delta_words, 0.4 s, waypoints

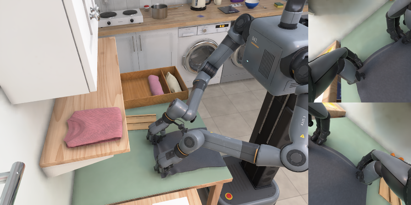R -24 862 720, -2 100 -4, -98 -3 -18, 3, tips 18 42 120, 25 61 123, 6 61 122, -13 40 61. L 12 860 562, -3 100 3, 98 2 19, 20, tips 17 -29 123, 25 -65 125, 6 -66 124, -13 -40 66. Base. Camera 1699, -3 64 77, 100 5 0

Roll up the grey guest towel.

R down 3 tipaway 0 open 7t499493502i500501501m500500501r500500499 L right 1 down 4 tipaway 0 close 4t500496499i500504499m500502499r500500499 B500500500
